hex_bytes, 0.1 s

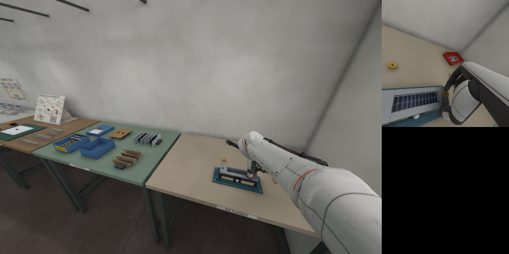R 326 511 476, 4 100 3, 81 -5 59, 8, tips 22 45 154, 25 85 157, 9 64 89, -14 61 79, -31 59 72. Base. Camera 576, 0 45 89, 100 0 0

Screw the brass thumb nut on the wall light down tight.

80B7FF7F17FD80A7F8FFF800800800800800800800800800800800800800800800800800800
